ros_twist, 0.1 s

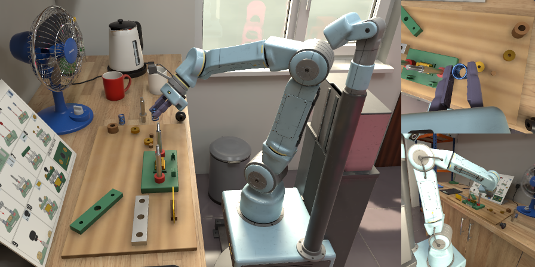R 414 -52 141, 72 29 -63, 37 -93 0, 21. Base. Camera 358 889 664, -8 -84 -54, -100 8 1

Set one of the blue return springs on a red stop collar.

twist: {linear: {x: -0.025, y: 0.168, z: 0.129}, angular: {x: 0.00, y: 0.00, z: -0.03}}
gripper: {position: 0.016}
cmd_vel: {linear: {x: 0.000, y: 0.000}, angular: {z: 0.00}}
